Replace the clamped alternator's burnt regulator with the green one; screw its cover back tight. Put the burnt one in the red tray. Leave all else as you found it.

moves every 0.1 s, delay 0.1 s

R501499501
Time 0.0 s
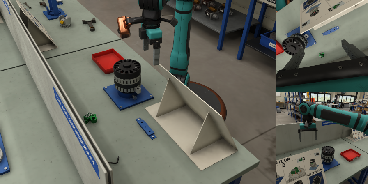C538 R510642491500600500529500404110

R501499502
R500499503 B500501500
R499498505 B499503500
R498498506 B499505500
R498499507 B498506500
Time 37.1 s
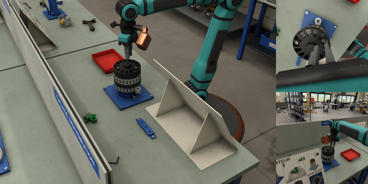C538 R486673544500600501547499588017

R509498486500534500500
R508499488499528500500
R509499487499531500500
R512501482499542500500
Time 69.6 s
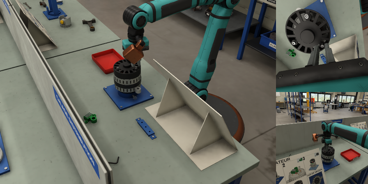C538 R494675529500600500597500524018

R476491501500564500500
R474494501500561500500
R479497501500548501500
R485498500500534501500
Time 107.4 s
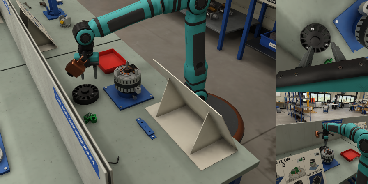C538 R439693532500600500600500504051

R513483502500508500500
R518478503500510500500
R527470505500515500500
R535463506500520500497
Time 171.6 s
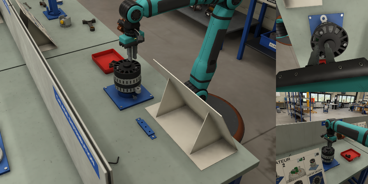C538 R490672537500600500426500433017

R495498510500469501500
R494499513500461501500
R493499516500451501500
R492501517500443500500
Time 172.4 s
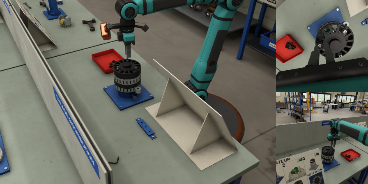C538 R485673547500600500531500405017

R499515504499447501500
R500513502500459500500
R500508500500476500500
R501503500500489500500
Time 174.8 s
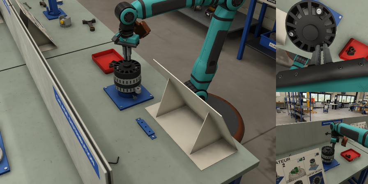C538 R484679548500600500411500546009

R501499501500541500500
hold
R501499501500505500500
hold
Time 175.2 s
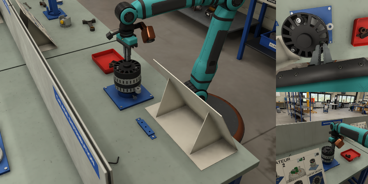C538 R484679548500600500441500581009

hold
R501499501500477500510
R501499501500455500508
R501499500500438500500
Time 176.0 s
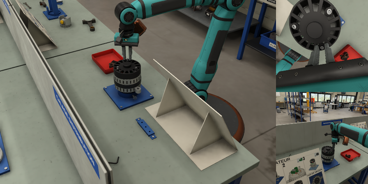C538 R484679548500600500400500503017

R500499500500433501500
R501499501500433501500
R501499501500434501500
R501499500500434501500
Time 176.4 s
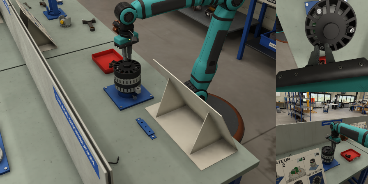C538 R484679548500600500429500429017

R501499500500434500500
R501499500500433500500
R501499501500433500500
R501499500499433500500
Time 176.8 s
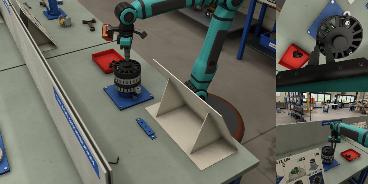C538 R484679548500600501501501400017

R501499500499434500500
R501499500499434500500
R501499501499434500500
R501499501499433500500
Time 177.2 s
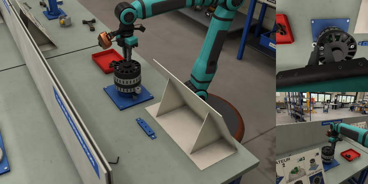C538 R484679548500600500573500432017

R501499501499433500500
R501499500499434500500
R501499500500434500500
R501499500500434500500
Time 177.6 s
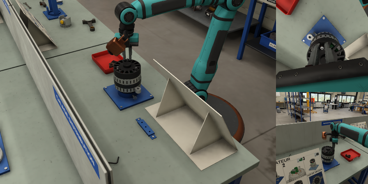C538 R484679548500600500600500505017

R501499500500433500500
R501499500500433500500
R501499501500433500500
R501499501500434500500
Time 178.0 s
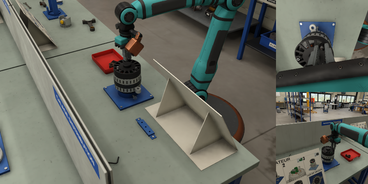C538 R484679548500600500565500576017

R501499501500434499500
R501499500500444499500
R500499500500465500500
R500499500500495500483
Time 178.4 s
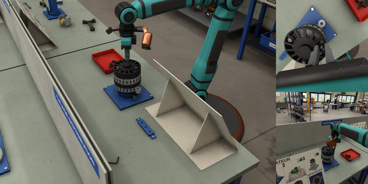C538 R484679548500600500497500600017

R501499500500528500500
R501499500500551500500
R501499501500563500500
R501499500500566500500
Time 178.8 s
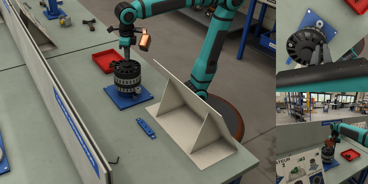C538 R484679548500600500528500596009

R501499500500567500500
R501499500500567500500
R501499500500567500500
R501499500500566500500
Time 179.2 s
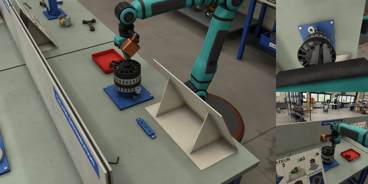C538 R484679548500600500589500546008

R501499500500566501500
R501499500500566501500
R501499500500567501500
R501499500500567500500
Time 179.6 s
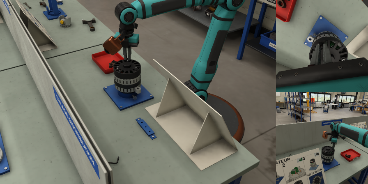C538 R484679548500600500595500468008

R500499500501567500500
R500499500501566500500
R500499500501566500500
R500499500501566501500
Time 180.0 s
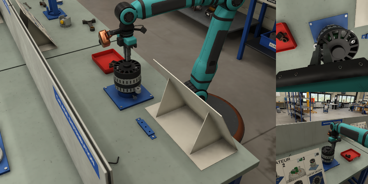C538 R484679548500600500542500409008

R500499501501567501500
R500499501501567501500
R500499501500567500500
R500499501500566500500
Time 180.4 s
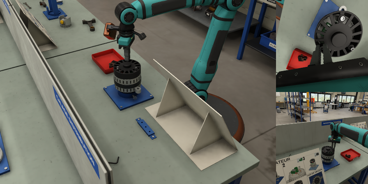C538 R484679548500600500464500407008

R501499501501566500500
R501499501501566500500
R501499501501567500500
R501499501500567500500
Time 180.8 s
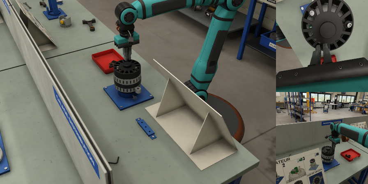C538 R484679548500600500408500461008

R501499501500567499500
R501499501500566499500
R501499501500566499500
R501499501500565500500
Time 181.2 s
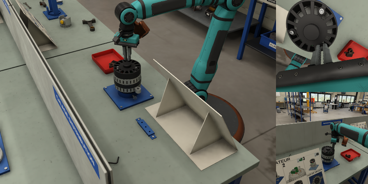C538 R484679548500600500408500540008

R501499501500549500500
hold
R501499501500509499500
hold
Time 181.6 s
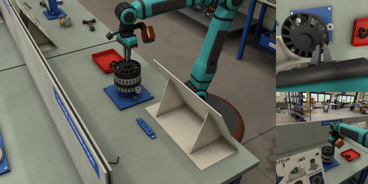C538 R484679548500600500441500581008

hold
R501499501500477500510
R501499501500455500509
R501499501500437500500
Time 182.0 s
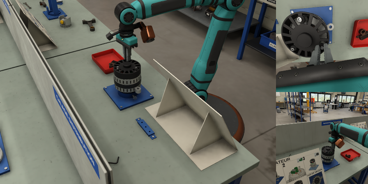C538 R484679548500600500432500573018

R501499500500434500500
R501499500500433501500
R501499500500433501500
R501499500500433501500
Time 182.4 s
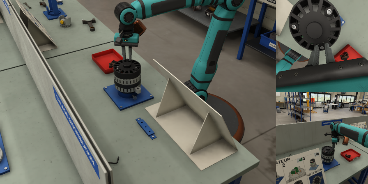C538 R484679548500600500400500503017

R501499500500434500500
R501499500500434500500
R501499501500434500500
R501499501500433501500
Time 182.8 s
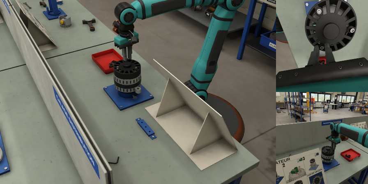C538 R484679548500600500429501430017

R501499501499433501500
R501499500499433500500
R501499500500434500500
R501499500500434500500
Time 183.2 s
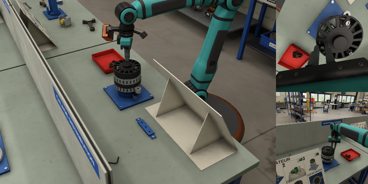C538 R484679548500600500502500400017

R501499500499434501500
R501499501499433500500
R501499501499433500500
R501499500500433500500
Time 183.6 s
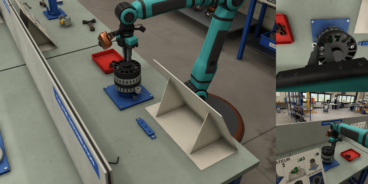C538 R484679548500600500573500432017

R501499500500434500500
R501499500500434500500
R501499501499434500500
R501499501499433500500
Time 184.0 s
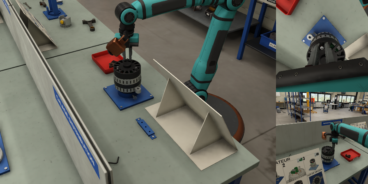C538 R484679548500600500600500505017

R501499500499433500500
R500499500500433500500
R500499500500434500500
R501499501500434500500
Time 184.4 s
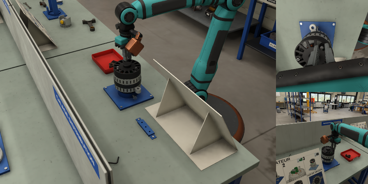C538 R484679548500600499565501576017

R501499501500434500500
R501499500501444500500
R501499500501465500500
R501499500501495500483
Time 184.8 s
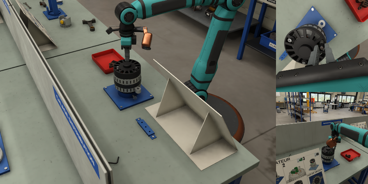C538 R484679548500600500497500600017

R501499501500527500500
R501499500500551500500
R501499500500563500500
R501499500500567500500
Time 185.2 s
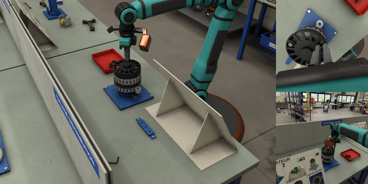C538 R484679548500600500528500596009

R501499500500567500500
R501499501500567500500
R501499501500567500500
R501499501500567501500
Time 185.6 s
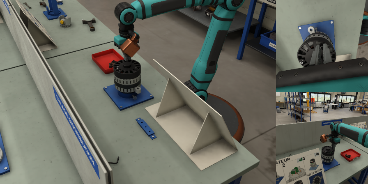C538 R484679548501600500589499546009

R501499501500566501500
R501499501500566501500
R501499501500566500500
R501499501501567500500
